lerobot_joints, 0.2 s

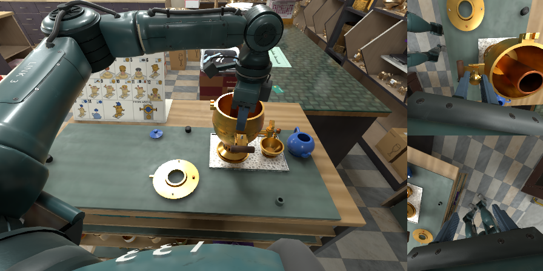R joints 135 70 -113 124 114 -98 88, 335 -288 311, -1 0 -100, -57 -82 0, 72. L joints 101 27 -93 93 99 -92 161, 472 86 245, 1 1 -100, 100 8 1, 24. Torso joints 481. Base. Head 23 44. Camera 105 32 543, 66 28 -70, 39 -92 0
{"right_j1.pos": 134.7, "right_j2.pos": 69.8, "right_j3.pos": -112.5, "right_j4.pos": 124.1, "right_j5.pos": 113.5, "right_j6.pos": -98.4, "right_j7.pos": 87.6, "right_grip.pos": 65, "left_j1.pos": 100.9, "left_j2.pos": 26.6, "left_j3.pos": -92.6, "left_j4.pos": 92.9, "left_j5.pos": 99.1, "left_j6.pos": -92.3, "left_j7.pos": 161.0, "left_grip.pos": 21, "t1.pos": 481.4, "forward.pos": 0.0, "left.pos": 0.0, "turn_left.pos": 0.0, "pan.pos": 23.2, "tilt.pos": 44.0}

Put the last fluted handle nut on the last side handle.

{"right_j1.pos": 134.7, "right_j2.pos": 69.8, "right_j3.pos": -112.5, "right_j4.pos": 124.1, "right_j5.pos": 113.5, "right_j6.pos": -98.4, "right_j7.pos": 87.5, "right_grip.pos": 65, "left_j1.pos": 100.1, "left_j2.pos": 26.3, "left_j3.pos": -92.9, "left_j4.pos": 92.9, "left_j5.pos": 98.4, "left_j6.pos": -91.6, "left_j7.pos": 161.2, "left_grip.pos": 17, "t1.pos": 481.4, "forward.pos": 0.0, "left.pos": 0.0, "turn_left.pos": 0.0, "pan.pos": 23.2, "tilt.pos": 44.0}
